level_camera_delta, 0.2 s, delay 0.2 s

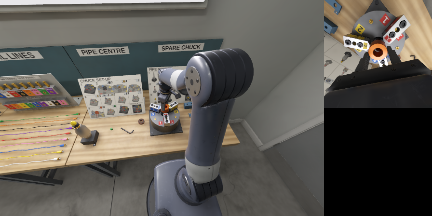R 20 526 457, 0 100 0, -40 0 -92, 53. Base. Head -5 50. Camera 699, 0 77 64, 100 0 0

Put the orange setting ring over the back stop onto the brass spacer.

R501520500500500500490 B500500500
